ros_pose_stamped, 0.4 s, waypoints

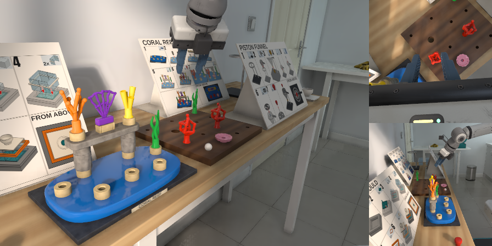R 559 -2 1071, 48 -33 -82, -57 -82 -1, 37. Base. Camera 163 491 1161, 60 -73 -34, -77 -64 4
pose: {position: {x: 0.5585, y: -0.0025, z: 1.0715}, orientation: {x: 0.909, y: -0.287, z: 0.291, w: 0.087}}
gripper: {position: 0.0367}
base: {forward: 0.0000, left: 0.0000, turn_left: 0.000}

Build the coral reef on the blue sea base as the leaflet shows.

pose: {position: {x: 0.6319, y: -0.1331, z: 1.0475}, orientation: {x: 0.900, y: -0.339, z: 0.257, w: 0.095}}
base: {forward: -0.0001, left: 0.0000, turn_left: 0.000}
